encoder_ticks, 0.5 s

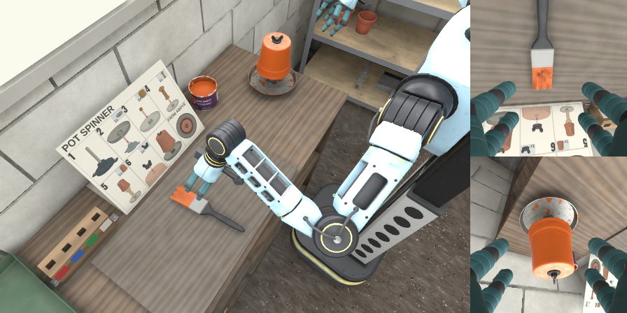R joints 73 70 -69 121 88 -67 -82, 478 -188 270, 32 38 -87, -68 73 7, 80, tips 18 -48 131, 19 48 131, -19 48 131, -19 -48 131. L joints -11 52 27 111 -135 98 98, 407 526 183, 25 21 -94, -20 97 16, 66, tips 19 41 131, 19 -41 131, -19 -41 131, -19 41 131. Torso joints 799. Base. Camera 83 757 935, 35 -40 -85, -76 -65 -1
2879,2841,1265,3420,3044,1281,1112,80,18,-48,131,19,48,131,-19,48,131,-19,-48,131,1921,2643,2360,3309,510,3163,3165,66,19,41,131,19,-41,131,-19,-41,131,-19,41,131,799,0,0,2048

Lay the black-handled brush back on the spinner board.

2879,2841,1265,3420,3043,1281,1112,80,18,-48,131,19,48,131,-19,48,131,-19,-48,131,1900,2635,2391,3354,497,3169,3174,66,19,41,131,19,-41,131,-19,-41,131,-19,42,131,799,0,0,2048
